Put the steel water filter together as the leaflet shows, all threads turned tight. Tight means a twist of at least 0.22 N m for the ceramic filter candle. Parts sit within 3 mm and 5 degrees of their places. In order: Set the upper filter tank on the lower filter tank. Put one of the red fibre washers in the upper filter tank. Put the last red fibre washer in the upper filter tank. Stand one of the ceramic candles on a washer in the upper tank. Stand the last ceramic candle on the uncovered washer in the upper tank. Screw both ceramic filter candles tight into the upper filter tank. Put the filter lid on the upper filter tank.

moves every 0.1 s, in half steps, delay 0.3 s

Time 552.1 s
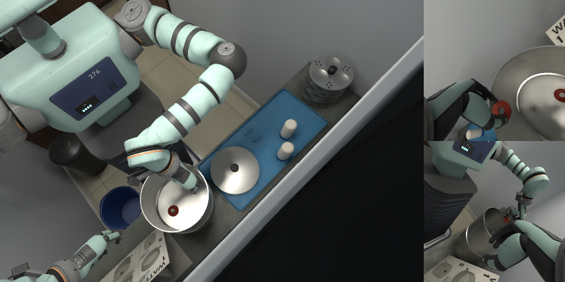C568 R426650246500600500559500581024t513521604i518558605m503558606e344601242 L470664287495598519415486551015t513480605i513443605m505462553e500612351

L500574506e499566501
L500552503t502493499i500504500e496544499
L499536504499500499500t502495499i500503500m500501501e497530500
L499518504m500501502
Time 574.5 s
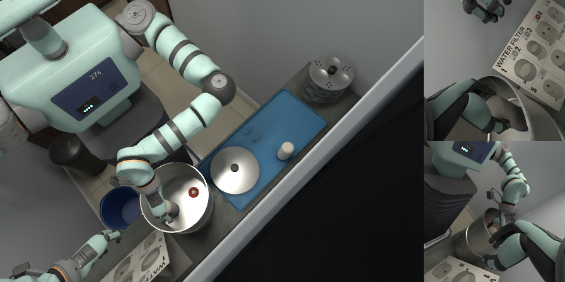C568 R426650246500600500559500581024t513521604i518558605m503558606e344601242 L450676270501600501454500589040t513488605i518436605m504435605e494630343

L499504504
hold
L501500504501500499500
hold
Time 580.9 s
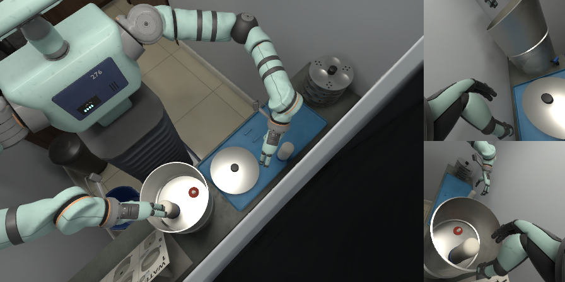C568 R448658267500600500600500496054t513506604i518572606m503572605e357587247 L532688317500600499526501597060t513497605i518424606m503424605e513641406

R500506503500506497500 L563546536500508497500
L553538532501508499500
L536524523
L520514514500502497500
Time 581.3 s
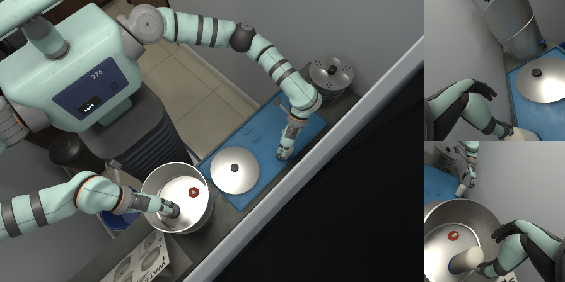C568 R451661271501600500598499479054t513506604i518572606m503572605e366586248 L550702328499600500533501594060t513497605i518424606m503424605e511649402

L510504507
hold
hold
L496496499
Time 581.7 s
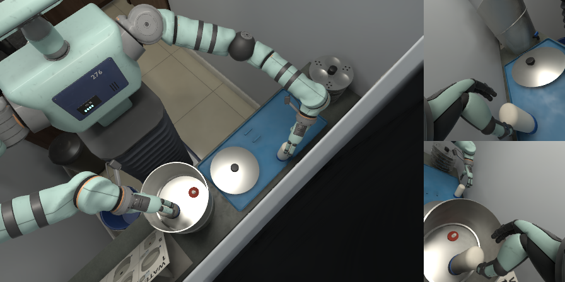C568 R451661271501600500598499479054t513506604i518572606m503572605e366586248 L556707332500600499536501593060t513497605i518424606m503424605e511650397

hold
hold
L496496499
L494494497
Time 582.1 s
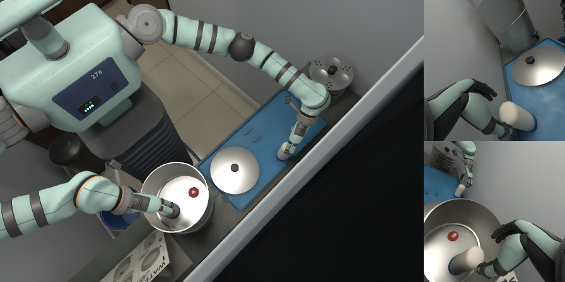C568 R451661271501600500598499479054t513506604i518572606m503572605e366586248 L556707332500600500536500593060t513497605i518424606m503424605e511650396

L493494499
L494496500
hold
hold
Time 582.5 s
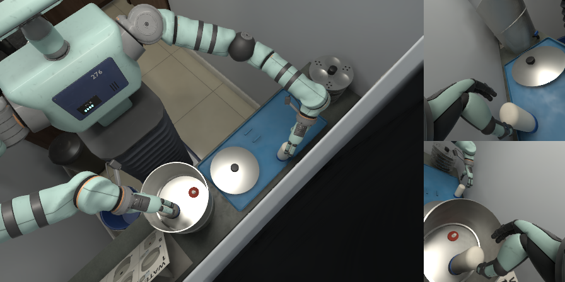C568 R451661271501600500598499479054t513506604i518572606m503572605e366586248 L556706331500600500536500593060t513497605i518424606m503424605e511650396

L497504500
L499514501
L499528501
L499536501
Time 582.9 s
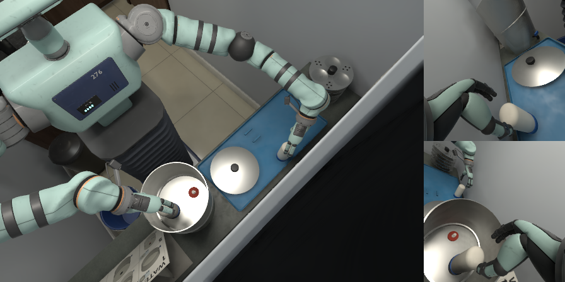C568 R451661271501600500598499479054t513506604i518572606m503572605e366586248 L556707331500600500536500593060t513497605i518424606m503424605e511650397

L499538499
L497534500
L497522500
L497508500
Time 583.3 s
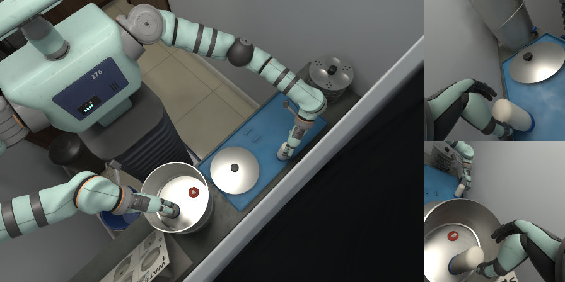C568 R451661271501600500598499479054t513506604i518572606m503572605e366586248 L556714331500600500536500593060t513497605i518424606m503424605e510653393

L499500501
hold
L496496501
hold
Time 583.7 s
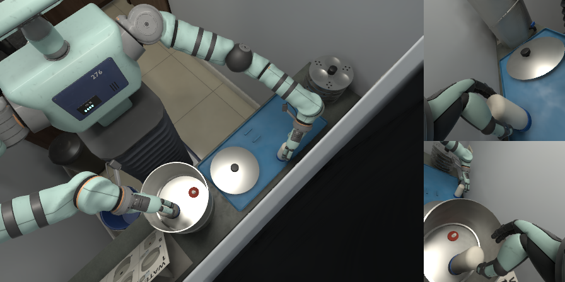C568 R451661271501600500598499479054t513506604i518572606m503572605e366586248 L556719331500600500536500593060t513497605i518424606m503424605e508655390

hold
Lt500498500i500501500m500503500
Lt500496500i500504500m500505500
Lm500505500
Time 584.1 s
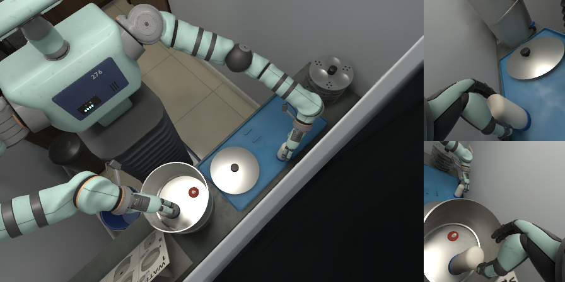C568 R451661271501600500598499479054t513506604i518572606m503572605e366586248 L556719331500600500536500593060t513497605i518424606m503424605e508655389

Lt500496500i500504500m500505500
Lt500496500i500504500m500505500
Lt500496500i500504500m500505500
Lt500496500i500504500m500505500
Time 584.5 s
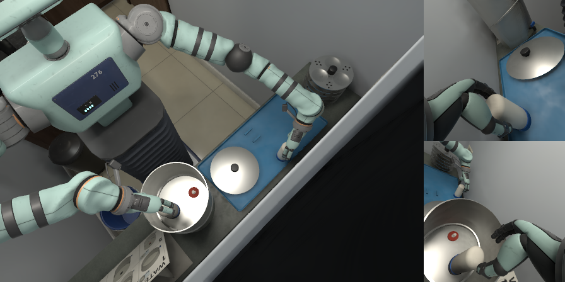C568 R451661271501600500598499479054t513506604i518572606m503572605e366586248 L556719331500600500536500593053t513494605i518428606m503429605e508655389

Lt500496500i500504500m500505500
Lt500496500i500505500m500499500
Lt500501500i500505500m500499500
Lt500496499i500503499m500502499
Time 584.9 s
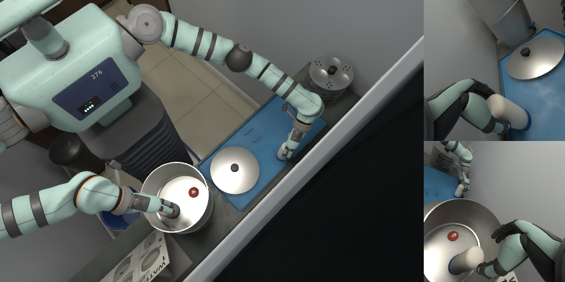C568 R451661271501600500598499479054t513506604i518572606m503572605e366586248 L556719331500600500536500593044t513490605i518432606m503434605e508655389

Lt501487499i500507499m500506499
Lt501478496i500511498m500508498
Li500512498
Lt501479495i499514497m501509498
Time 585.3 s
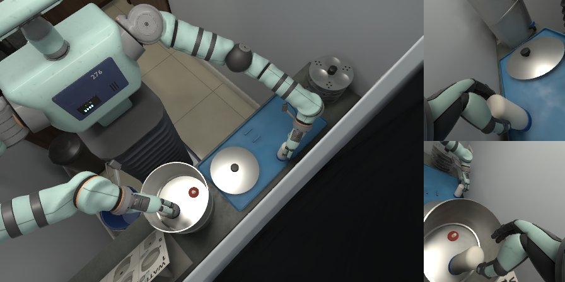C568 R451661271501600500598499479054t513506604i518572606m503572605e366586248 L556719331500600500536500593043t513490604i518434605m503434605e508655389

Lt501479496
hold
Lm500509498
hold
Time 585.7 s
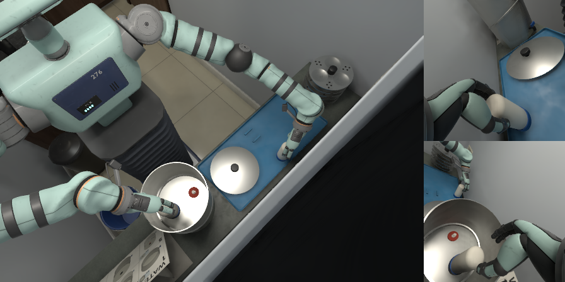C568 R451661271501600500598499479054t513506604i518572606m503572605e366586248 L556719331500600500536500593040t513488604i518435605m503435605e508655389

L497494500
L497484500
L494470500
L487450496500498500500
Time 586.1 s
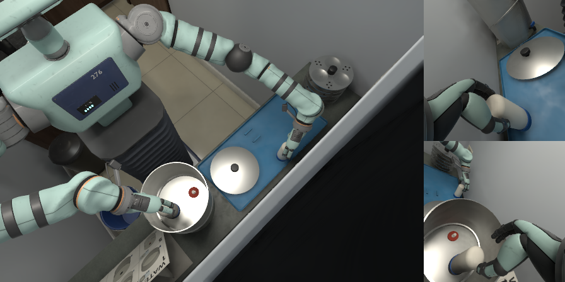C568 R451661271501600500598499479054t513506604i518572606m503572605e366586248 L556719331500600500536500593040t513488604i518435605m503436605e508655389

L476432490500494500500
L460422484500490500500e511468555
L446418475500486500500e509462554
L436420471501482501500e508464544
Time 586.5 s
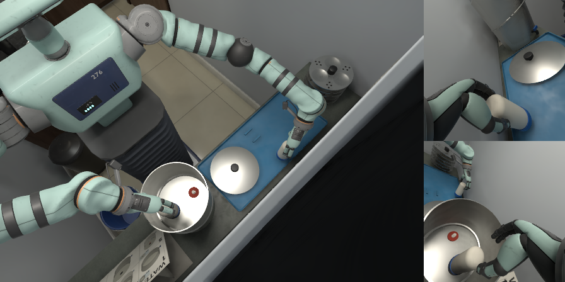C568 R451661271501600500598499479054t513506604i518572606m503572605e366586248 L555712330500600500534500594040t513488604i517435605m503436605e509653394

L429422467500480503500e508462535
L429422464499480501500e507458524
L429422464499480501500e507458513
L429422464499480501500e507458504
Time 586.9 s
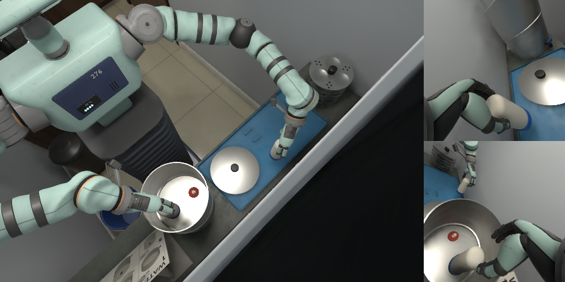C568 R451661271501600500598499479054t513506604i518572606m503572605e366586248 L543695325501600501523499597040t513488604i517435605m503436605e511646406

R496498501 L430424466499480501500
L430422466500480500500
L427422466500480500500
L427422466499480501500
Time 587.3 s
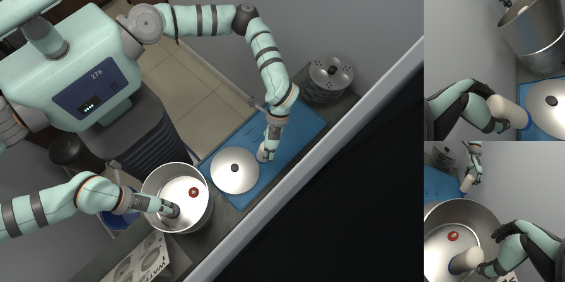C568 R451661271501600500598499479054t513506604i518572606m503572605e366586248 L528679317500600500508500600040t513488604i517435605m503436605e513636410

L430424466500480503500
L430424466500480503500
L429424464500480500500
L427424466500480500500
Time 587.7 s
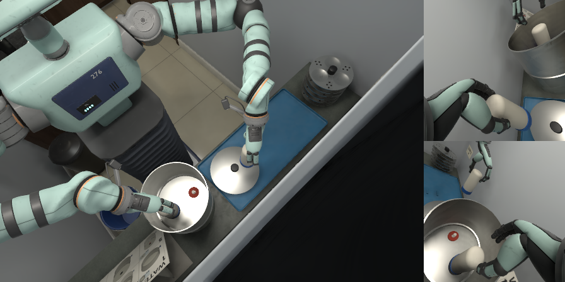C568 R451661271501600500598499479054t513506604i518572606m503572605e366586248 L513663309501600500493500600040t513488604i517435605m503436605e514627407

L427424466499480501500
L426436464499480501500
L420450462500480500500
L414466459500480500500
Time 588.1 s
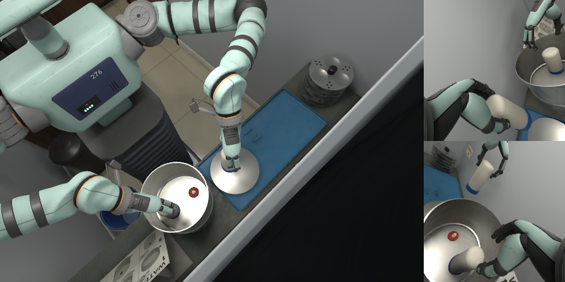C568 R451661271501600500598499479054t513506604i518572606m503572605e366586248 L498647302500600500477500597040t513488604i517435605m503436605e515617396

L412482459500480500500
L420502462499482501500
L433518469499486501500
L454532481500490500500
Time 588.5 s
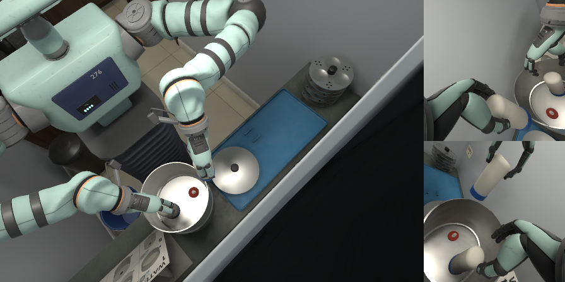C568 R451661271501600500598499479054t513506604i518572606m503572605e366586248 L481638293500600500463500593040t513488604i517435605m503436605e512606380

L474538492
L490534499499498501500
L497522503
L499510504
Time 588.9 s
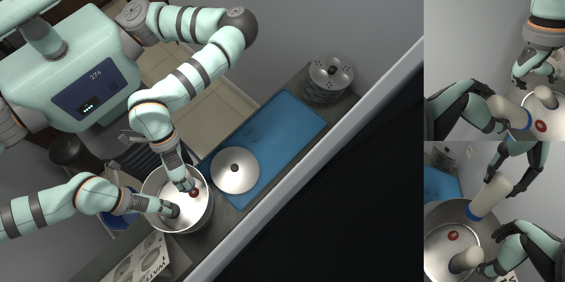C568 R451661271501600500598499479054t513506604i518572606m503572605e366586248 L468644286500600501454500589040t513488604i517435605m503436605e506602365

hold
L499496501
hold
hold
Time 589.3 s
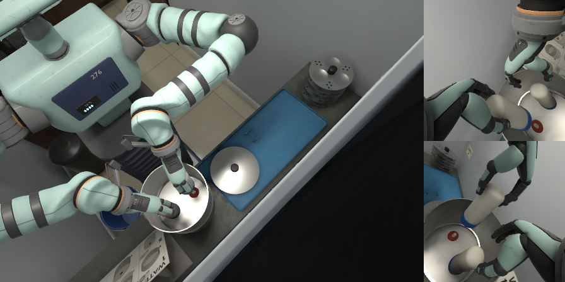C568 R451661271501600500598499479054t513506604i518572606m503572605e366586248 L467649286500600500454500589040t513488604i517435605m503436605e506605364

hold
L501496504
L503496506
hold
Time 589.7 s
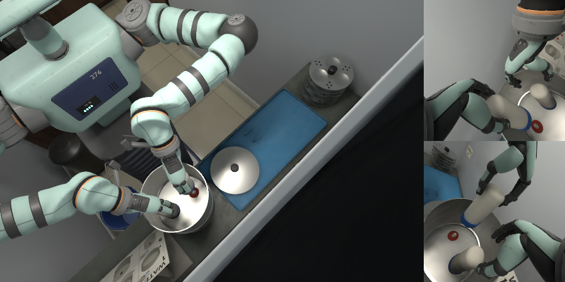C568 R451661271501600500598499479054t513506604i518572606m503572605e366586248 L467649286500600500454500589040t513488604i517435605m503436605e506606364

hold
hold
R499500501500492500500 L499506501
R499506501500482500500 L500518503
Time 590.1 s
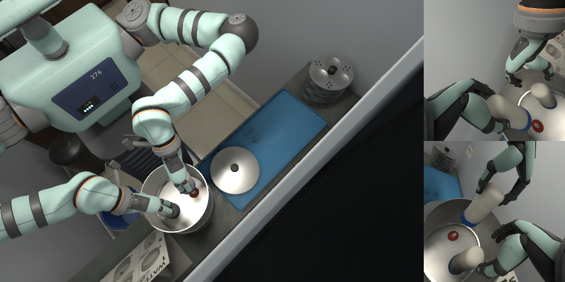C568 R451661271501600500598499479054t513506604i518572606m503572605e366586248 L468649286500600500454500589040t513488604i517435605m503436605e507606364

R497512503499468501500 L500536503
R497518503499456501500 L500552503
R499526501500448500500 L500564503e506552497
R499532501501446499500 L500570503e503560494
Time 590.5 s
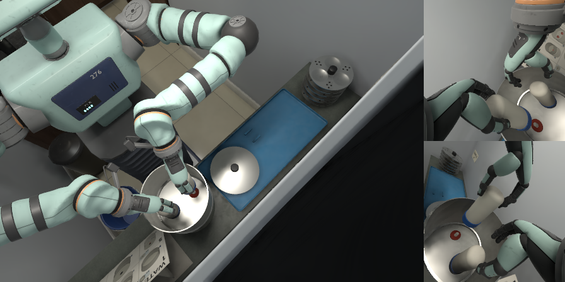C568 R451663271500600500599500488054t513506604i518572606m503572605e366587247 L468652286500600500454500589040t513488604i517435605m503436605e507607364

R500538503501456499500 L500564503
R500542503499470499500 L499556504
R499534501499484499500 L497534503
R496532504 L497522503
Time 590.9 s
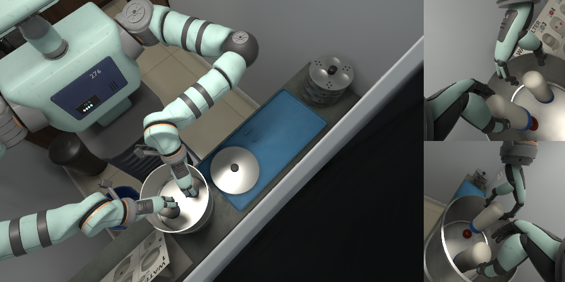C568 R451670271500600501597500526054t513506604i518572606m503572605e365592245 L468667287500600500454500589040t513488604i517435605m503436605e508617363

R497520506 L499512504
R499508504 L499506504
R499502501
R499500501
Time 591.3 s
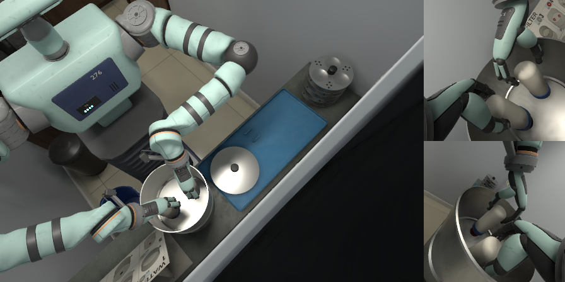C568 R451678271500600501594499535054t513506604i518572606m503572605e367600242 L468675286500600500454500589040t513488604i517435605m503436605e508624363

hold
hold
hold
hold
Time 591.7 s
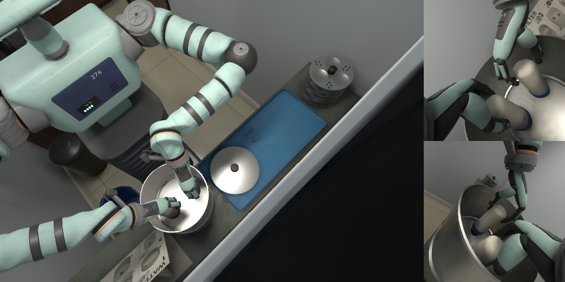C568 R451679271501600500594499535054t513506604i518572606m503572605e367601242 L468676287499600500454500589040t513488604i517435605m503436605e508625363

R499496504
hold
hold
L499500501
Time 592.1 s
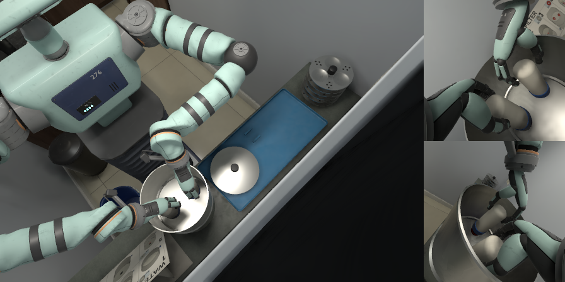C568 R451679271501600500594499535054t513506604i518572606m503572605e367601242 L468676287499600500454500589040t513488604i517435605m503436605e508625363

L499502501
L499506501
L500510503
L500510503
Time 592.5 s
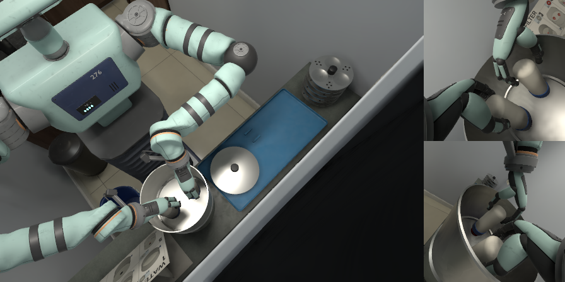C568 R451679271501600500594499535054t513506604i518572606m503572605e367601242 L468677287499600500454500589040t513488604i517435605m503436605e508625363

L499506501
hold
hold
R500498503
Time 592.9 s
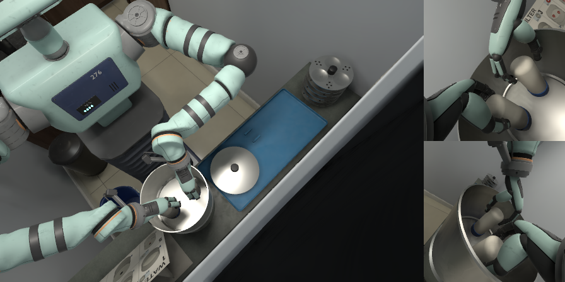C568 R451679271501600500594499535054t513506604i518572606m503572605e367601242 L468679286499600500454500589040t513488604i518435605m503436605e508627363

hold
Rt500504500i500500499m500497499
Rt500506500i500497499m500495499 Lt499478496i500513498
Rm500495500
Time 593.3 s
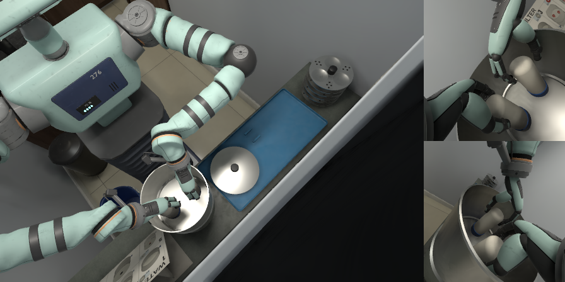C568 R451679271501600500594499535054t513506604i518572606m503572605e367601242 L468679286500600500454500589040t513488604i517435605m503436605e508627363

Rt500505500i500495500m500495500
Rt500504500i500494500m500501500
Rt500504500m500501500
Rt500503500i499498500m500498500
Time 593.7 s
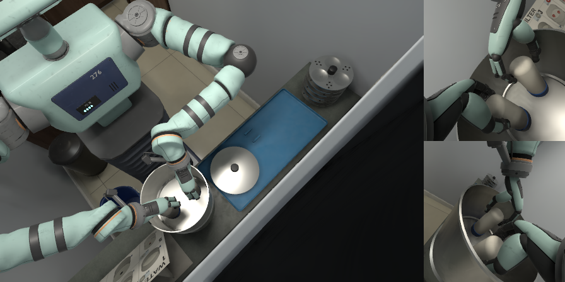C568 R451679271501600500594499535046t513511604i518570605m503569605e367601242 L468679286500600500454500589040t513488604i518435605m503436605e508627363

Rt501511499i499493500m500495500
Rt501518497i499488499m500493499
Rt501520496i500486498m500493499
R500498503499504501500t501520495i500485497m501491498 L500500503500506500500
